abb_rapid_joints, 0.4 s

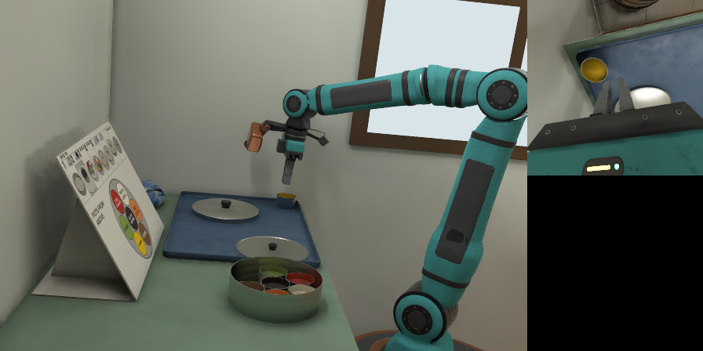R joints 31 -14 119 4 71 -39, 458 -227 100, 8 2 -100, -12 99 1, 13. Camera 515 1439 511, 1 -97 -24, -99 -3 10
MoveAbsJ [31.5,-13.9,119.5,3.7,70.8,-39.3], vmax, fine, tool0;
g_MoveTo 12.8;

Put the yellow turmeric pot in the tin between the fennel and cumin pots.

MoveAbsJ [34.8,-10.0,119.3,0.4,70.6,-40.5], vmax, fine, tool0;
